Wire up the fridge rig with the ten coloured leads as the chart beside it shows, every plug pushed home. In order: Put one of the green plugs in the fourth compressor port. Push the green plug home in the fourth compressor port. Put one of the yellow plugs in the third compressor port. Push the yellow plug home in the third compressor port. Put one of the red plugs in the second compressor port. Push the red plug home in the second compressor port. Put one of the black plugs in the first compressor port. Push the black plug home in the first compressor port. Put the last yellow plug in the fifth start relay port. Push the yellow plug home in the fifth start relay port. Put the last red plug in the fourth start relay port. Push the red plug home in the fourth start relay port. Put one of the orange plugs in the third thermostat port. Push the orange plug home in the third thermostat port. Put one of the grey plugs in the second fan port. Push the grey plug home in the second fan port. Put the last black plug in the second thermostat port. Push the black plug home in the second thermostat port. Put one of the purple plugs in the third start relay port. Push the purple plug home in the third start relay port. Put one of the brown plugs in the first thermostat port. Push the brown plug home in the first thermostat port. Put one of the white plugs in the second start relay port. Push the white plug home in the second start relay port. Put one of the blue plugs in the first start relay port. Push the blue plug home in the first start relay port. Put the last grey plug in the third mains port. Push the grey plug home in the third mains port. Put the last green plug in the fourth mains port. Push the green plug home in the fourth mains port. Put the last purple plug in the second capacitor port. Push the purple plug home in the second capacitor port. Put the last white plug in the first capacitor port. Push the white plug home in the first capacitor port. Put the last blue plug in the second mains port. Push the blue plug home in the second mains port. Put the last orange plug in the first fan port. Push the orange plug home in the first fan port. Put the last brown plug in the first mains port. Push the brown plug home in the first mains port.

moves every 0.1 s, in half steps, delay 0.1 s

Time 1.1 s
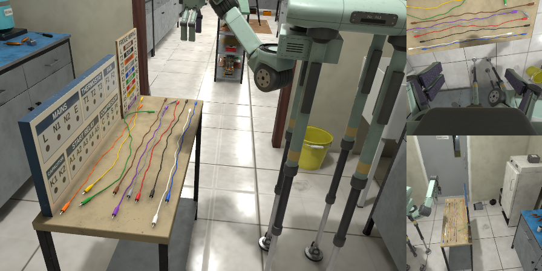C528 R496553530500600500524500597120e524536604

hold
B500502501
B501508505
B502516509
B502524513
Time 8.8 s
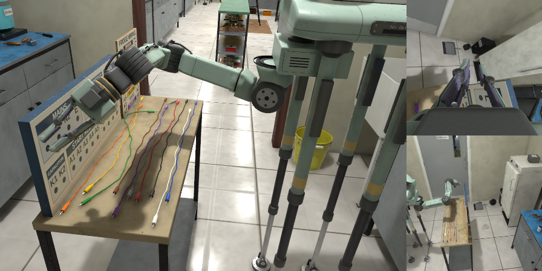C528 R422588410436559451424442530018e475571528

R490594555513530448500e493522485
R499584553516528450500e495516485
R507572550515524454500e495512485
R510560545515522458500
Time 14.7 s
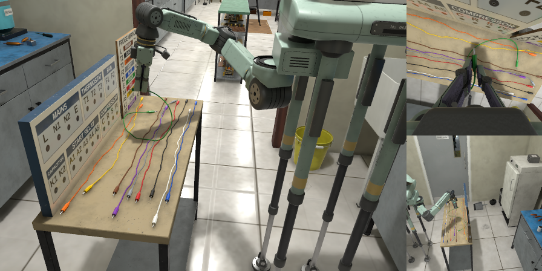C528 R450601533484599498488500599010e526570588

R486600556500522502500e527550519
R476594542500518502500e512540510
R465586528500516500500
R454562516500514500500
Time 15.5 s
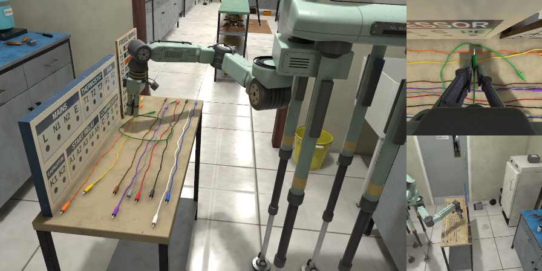C528 R437632549484599502511500599010e525585590

hold
R500498500
hold
hold
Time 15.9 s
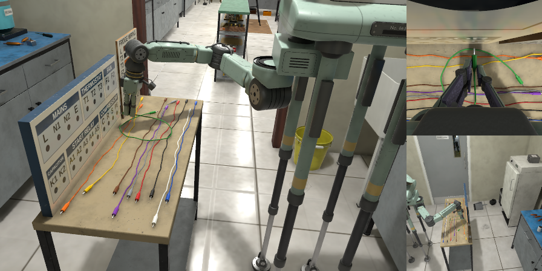C528 R435632549484599502511500599010e524585589

hold
hold
hold
R494500499
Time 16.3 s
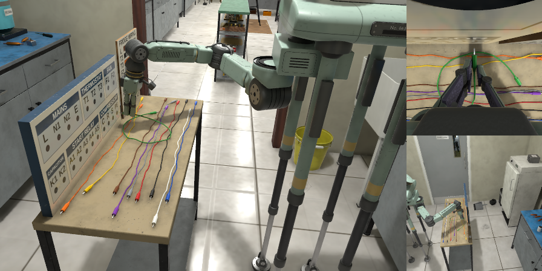C528 R435632549484599502511500599010e524585589

R488500501
R486500501
R488500501
R490500500e495494497
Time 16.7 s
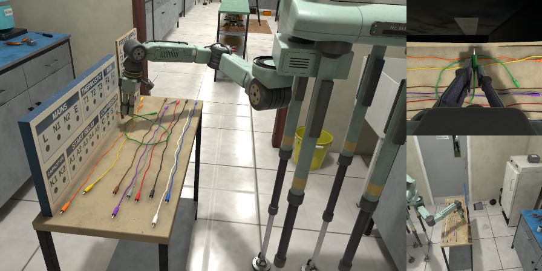C528 R433632549484599502511500599010e522585589

R490500500e498494498
hold
hold
hold
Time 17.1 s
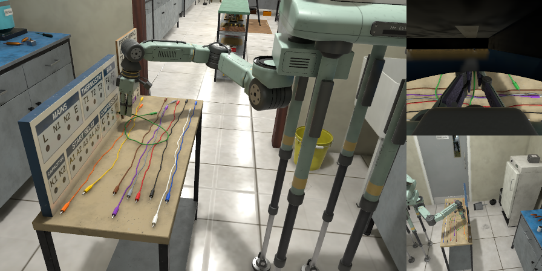C528 R431632549484599502511500599010e521585588

R492500502
R486500501
R484498501
R486500501499500504500
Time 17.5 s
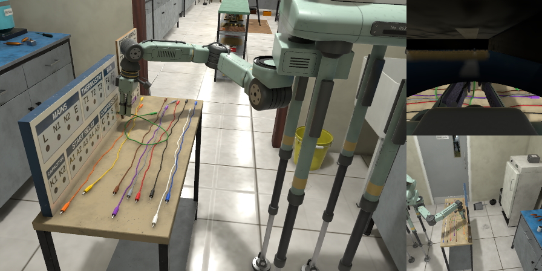C528 R431632549485599502511500599010e520585588

hold
hold
R482500502502502508500
R476500501502502510500
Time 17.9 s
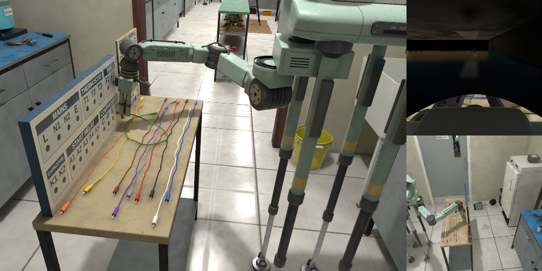C528 R430632549485599501511500599010e520585587

R472500502501500512500
R472500502501500512500
R474500502501500512500
hold
